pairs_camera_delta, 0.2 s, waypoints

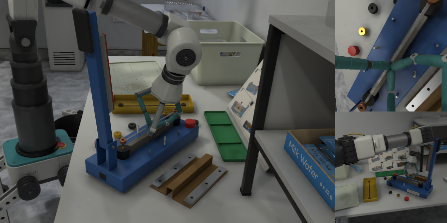R -53 59 999, -32 71 63, 74 60 -31, 1, tips 0 -8 168, 5 4 167, -6 4 167. Base. Camera 1282, 4 -89 -45

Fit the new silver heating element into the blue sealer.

position x=+0 y=+7 z=+4 rotation rx=-0.8 ry=+0.5 rz=-0.9 grip=-1 thumb thumb_x=+0 thumb_y=+2 thumb_z=-2 index index_x=-2 index_y=-1 index_z=-2 middle middle_x=+3 middle_y=-2 middle_z=-1 | base forward=+0 left=+0 turn_left=+0.0
